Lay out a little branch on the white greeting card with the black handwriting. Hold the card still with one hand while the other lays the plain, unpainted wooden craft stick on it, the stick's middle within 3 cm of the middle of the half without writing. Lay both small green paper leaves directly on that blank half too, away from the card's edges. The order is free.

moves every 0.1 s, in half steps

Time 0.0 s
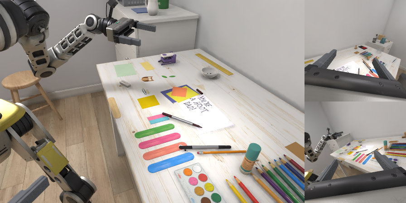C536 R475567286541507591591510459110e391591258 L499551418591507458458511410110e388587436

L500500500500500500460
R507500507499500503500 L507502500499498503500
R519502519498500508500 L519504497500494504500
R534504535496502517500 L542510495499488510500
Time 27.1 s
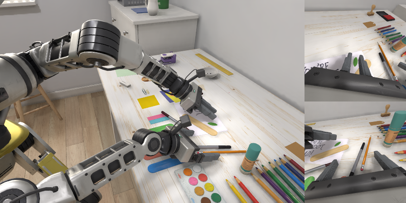C536 R543618356581545537545491411110e439590295 L557611386579557477472500404027e473537358

L476478579500490500540
L471498596500486500540
L470504599500484500540
L470504602501484502540
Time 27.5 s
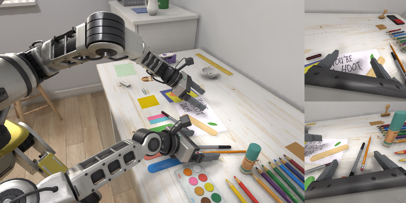C536 R543618356581545537545491411110e439590295 L551610404580557484481500402098e475535364

L470504602501486502512
L469504600500486500500
L469506600500484500500e519500557
L470504602500484500500
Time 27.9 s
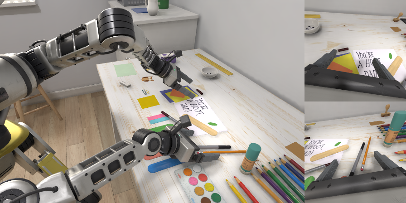C536 R543618356581545537545491411110e439590295 L544611429581558495494500400110e480535376

L469504600500486500500
L469504600500486500500
L469504600500484500500
L469504600500484500500
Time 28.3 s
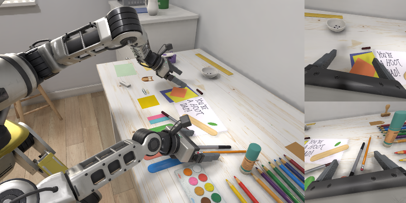C536 R543618356581545537545491411110e439590295 L536611450582558504505500400110e483536389

L469504600500486500500
L471504596501486502460
L473502588501486502460
L478502570500488500460
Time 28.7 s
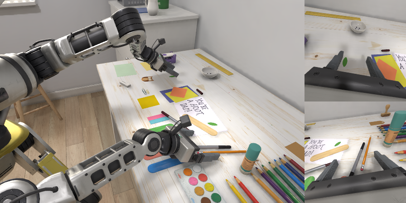C536 R543618356581545537545491411110e439590295 L530612471580558512515500401056e484539403

L485502547500492500474
L493502526
hold
hold
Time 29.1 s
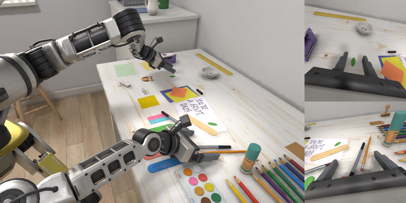C536 R543618356581545537545491411110e439590295 L529612475580558514517500401044e484541407

L500500500
L500500500
L502506499500500500475
L504518500
L504528502500498500500
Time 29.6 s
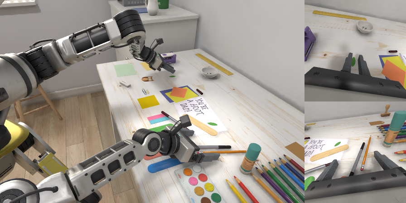C536 R543618356581545537545491411110e439590295 L529614476580558514517500402019e484542408

L504534502
L504530502
L501524502
L500518500
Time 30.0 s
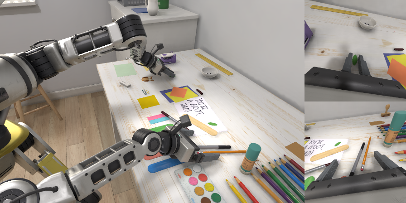C536 R543618356581545537545491411110e439590295 L529620476580558515518500402019e485545409

L502516499
L502518499498500501496
L502520499
L502516499
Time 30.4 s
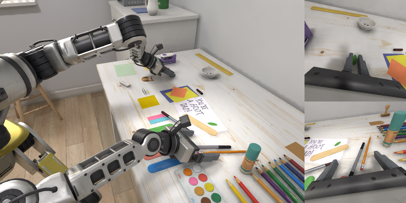C536 R542618356582545536545490411110e439590295 L530620476581556515518500402015e485546410

L498508501
L498494501
L500476500
L502466499
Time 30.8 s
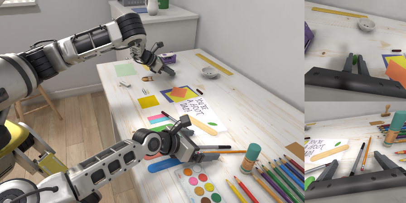C536 R543618356581545537545491411110e439590295 L530616476580558514518500402015e485544409

L500472500
L500484500
hold
hold
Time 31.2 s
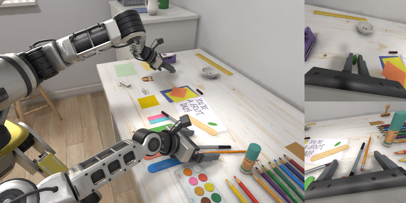C536 R543618356581545537545491411110e439590295 L529613476580558514518500402015e484542408

hold
L504500491500502500500
L507500474500504500500
L515500448500506500500
L521498428500510500500e499482453
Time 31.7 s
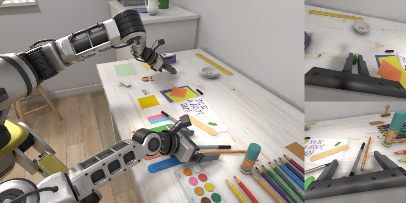C536 R543618356581545536545491411110e439590295 L531613470580558512515499401015e484541404

L524498411500514500500e496480446
L526498403500514500500
L527498400500514500500
L529498399500514500500
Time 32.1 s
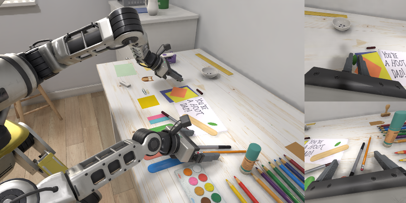C536 R543618356581545537545491411110e439590295 L537613449581558504505500400015e483537390

L526498399500516500500
L526498399500516500500
L527498400500514500500
L527498400498514501500
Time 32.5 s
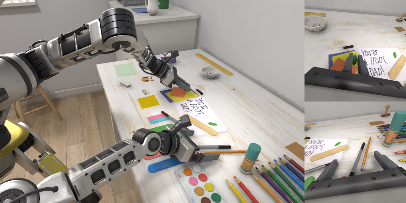C536 R543618356581545536545491411110e439590295 L542612427581558495494500400015e480535376

L527496400498516501500
L528496397500516500500
L528498397500514500500
L527500400500514500500
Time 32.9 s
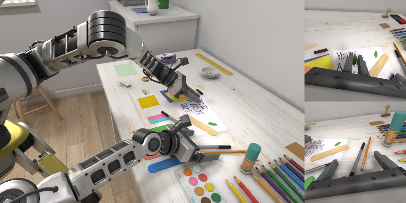C536 R543618356581545536545491411110e439590295 L548611405580558486483500401015e475534364

L525508409500514500500
L521518421500512500500
L512530452500508500500
L504536483
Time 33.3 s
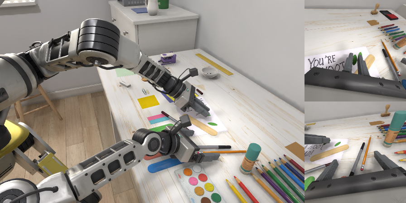C536 R543618356581545537545491411110e439590295 L553615389579558480475500403015e473538358

L501530497
L500518500
L501508502
hold
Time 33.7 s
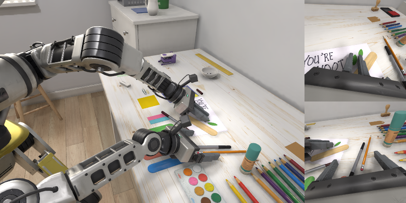C536 R543618356581545537545491411110e439590295 L553619389579558479475500403015e474541358

hold
hold
L498500501500500500506
hold
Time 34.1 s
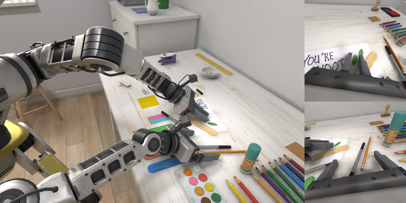C536 R543618356581545537545491411110e439590295 L553619389579558479475500403021e474541358

hold
hold
L502494499
L502482499
R499498498 L493460504e486464504
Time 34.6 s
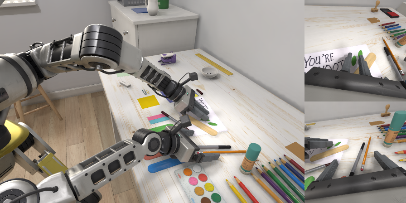C536 R543618356581545537545491411110e439590295 L553617389579558479475500403021e473540357

R498484497 L480438510e474444504
R486464490 L460428518500500500540
R467446478 L437432528500500500540
R448440462 L424440534500500500540
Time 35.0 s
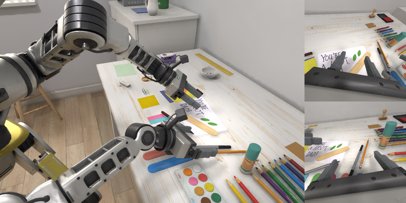C536 R538610353581546536545490411110e439590288 L542602394579558480475500403061e467527358

R431444451 L426446533500500500540
R424450446 L440456528500500500540
R427456449 L460472518499500503514
R441464459 L479486511
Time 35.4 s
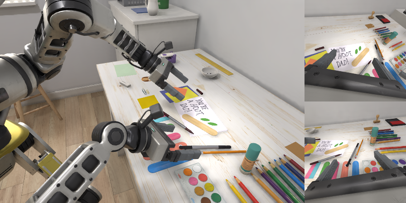C536 R522599342582545536545489411110e434591269 L530593399579558480475500403110e460519359

R460476471 L490496504500500500500
R479486485 L498500501
hold
hold
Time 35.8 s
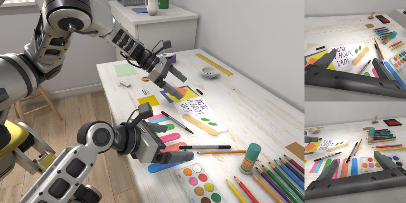C536 R518596339582546536545490411110e432591264 L530593399579558480475500403110e459518359

hold
R500500500
hold
hold
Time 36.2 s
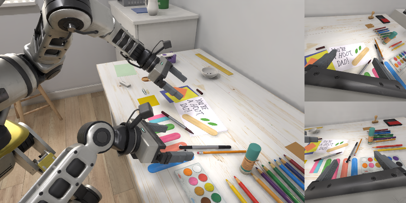C536 R518596339581546536545490411110e432591264 L530593399579558480475500403110e459518359

hold
hold
hold
hold
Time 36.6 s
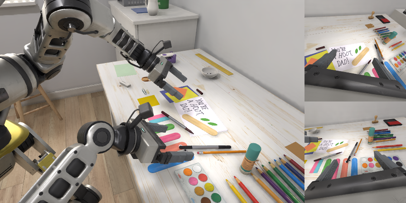C536 R518596339581546536545490411110e432591264 L530593399579558480475500403110e459518359

done
